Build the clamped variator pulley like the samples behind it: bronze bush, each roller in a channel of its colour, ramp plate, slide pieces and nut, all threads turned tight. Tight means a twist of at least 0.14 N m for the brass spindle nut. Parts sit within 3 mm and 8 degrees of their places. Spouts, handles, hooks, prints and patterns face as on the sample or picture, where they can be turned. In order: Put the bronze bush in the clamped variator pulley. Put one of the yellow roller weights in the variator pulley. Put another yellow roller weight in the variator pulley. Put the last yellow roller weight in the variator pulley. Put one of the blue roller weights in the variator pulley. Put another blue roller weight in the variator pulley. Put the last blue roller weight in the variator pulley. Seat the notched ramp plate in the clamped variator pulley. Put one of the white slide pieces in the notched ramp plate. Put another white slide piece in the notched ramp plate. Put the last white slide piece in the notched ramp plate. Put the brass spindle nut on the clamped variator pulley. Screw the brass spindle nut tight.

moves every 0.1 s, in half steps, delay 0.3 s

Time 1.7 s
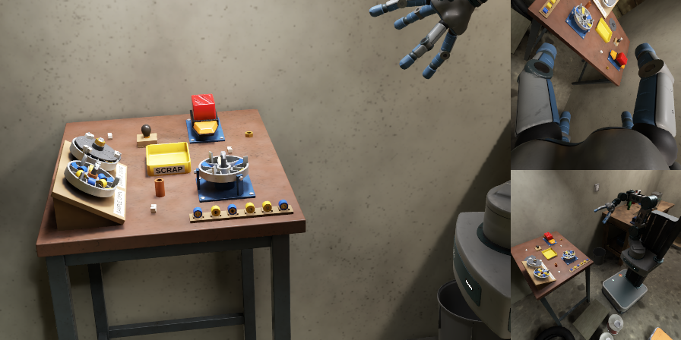C524 R575606655424562521510480597161t500407658i593500658m500593658r407500658e637562581

hold
R497500499
R489502493500496500500
R476504481497490499500
R460506470497486499500
R444510456497480497500
R434512438497472497500
R424514423494466496500
R419516408494462496500
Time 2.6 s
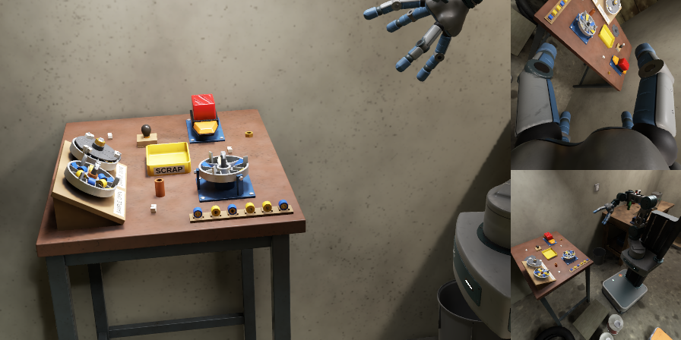C524 R570607651423563515504481598161t500407658i593500658m500593658r407500658e636562581

R417520389494456494500
R421522371493450492500
R429522353493446492500
R442524336495440491500
R461524323497436491500e461502509
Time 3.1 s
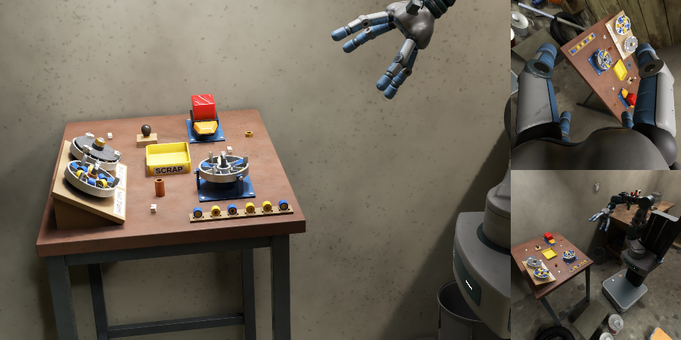C524 R548612624427567484467487593161t500407658i593500658m500593658r407500658e630562585

R482526316496432489500
R506526311497428486500
R532526313499424485500
R547528327501426485500
R546530348505438483500
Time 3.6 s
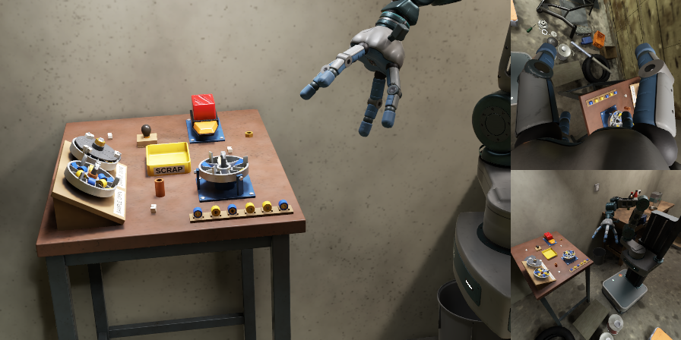C524 R538619577456571446420496560161t500407658i593500658m500593658r407500658e621563588

R532532368511454483500
R515532380516470486500
R510532382518480490500
R516532384520484495500
R528528386520486497500
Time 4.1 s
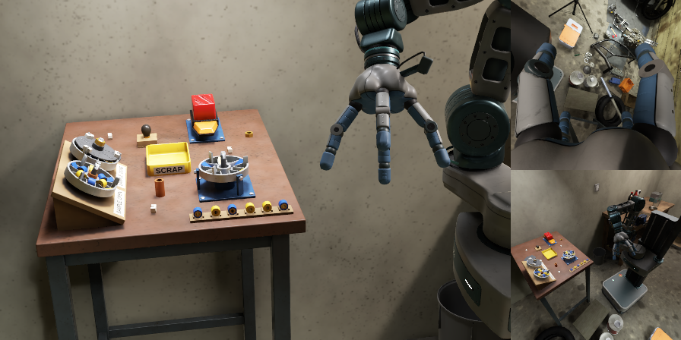C524 R548626538498577437401507511161t500407658i593500658m500593658r407500658e610563590

R537524389519488500500
R541522392518494502500
R545520397517504505500
R544518402515512507500
R549514409513518508500
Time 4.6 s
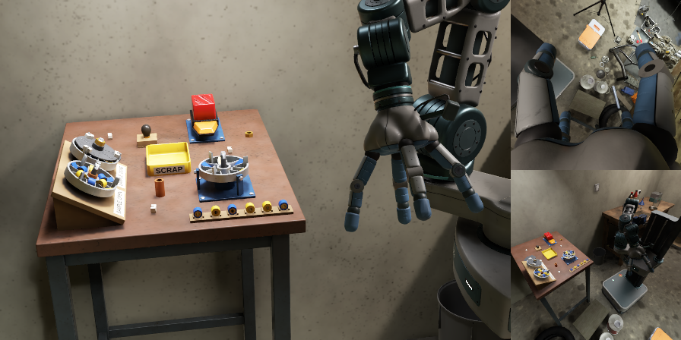C524 R556635505513588455401512496161t500407658i593500658m500593658r407500658e588563586

R555508415510520509500
R560502424504520511500
R565496433500520511500
R569492442495518510500
R570490452493516509500
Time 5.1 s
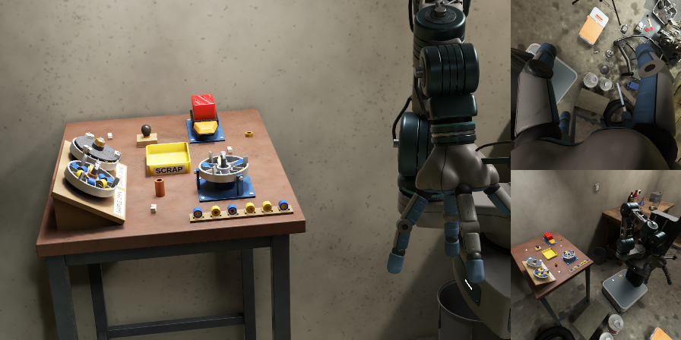C524 R568639483504594466401507508161t500407658i593500658m500593658r407500658e574563575

R572486462492516507500e481500433
R568484470491514503500e485502433
R564486477491512503500e493500439
R558486484488510502500e500498445
R554484490490510501500e504500450
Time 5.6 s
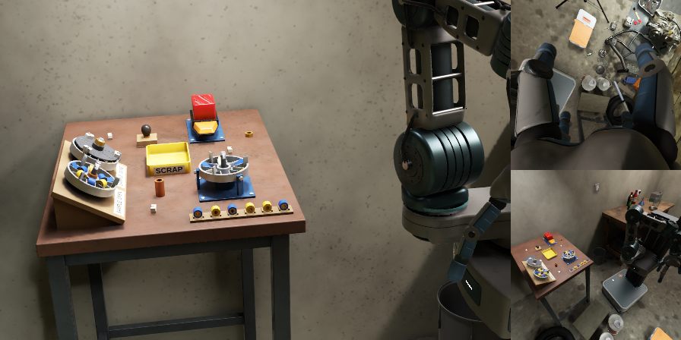C524 R588637467490592463403500525161t500407658i593500658m500593658r407500658e565563553

R546486492491508499500e506500458
R539488497491506499500e506500464
R530490500494504500500e506500470
R523494500496504499500
R516496498496504499500
